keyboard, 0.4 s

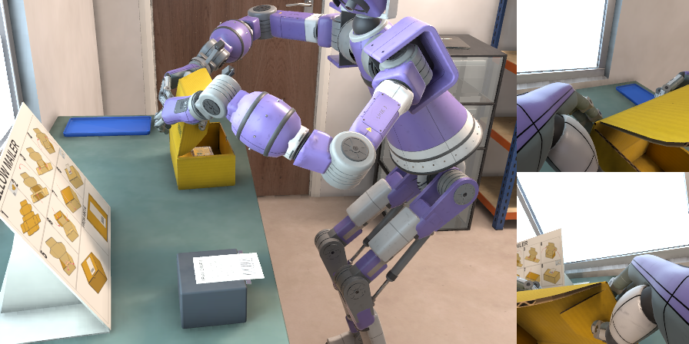R -198 502 1443, 8 57 -82, -96 -16 -21, 3, tips 16 40 122, 21 57 124, 4 59 124, -12 62 121. L -163 502 1295, 3 73 68, 98 9 -15, 64, tips 15 -7 125, 21 -86 125, 4 -86 125, -13 -87 122. Base. Camera 1480, 1 44 90, 100 -2 0

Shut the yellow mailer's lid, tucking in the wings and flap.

R> d18 f8 w3 k3 j15 x3 index 0 -1 0 ring 0 -1 0 L> d18 f11 w4 k3 j15 x2
